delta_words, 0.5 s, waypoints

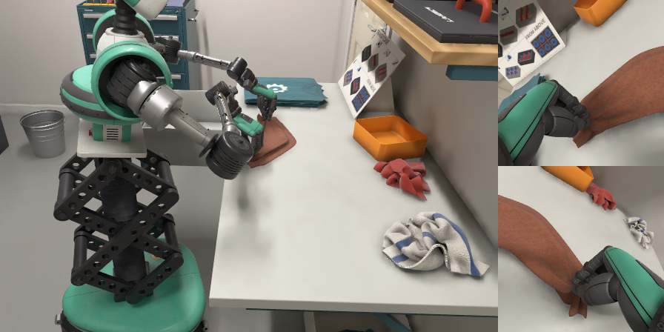R 27 689 1258, 4 100 -2, 96 -4 -27, 0, tips 16 39 125, 22 52 126, 3 46 125, -12 47 122, -28 49 109. L 83 687 1527, 5 100 1, -98 6 -18, 0, tips 16 -39 125, 22 -52 126, 4 -48 125, -12 -47 122, -28 -49 110. Base. Camera 1520, 1 51 86, 100 -2 0

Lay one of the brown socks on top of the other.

R right 9 near 1 open 48t499473500i498526499m501530500r499531501l500530500 L right 9 up 1 near 1 open 44t499525498i499475499m500473499r500473500l500472500 B500500500
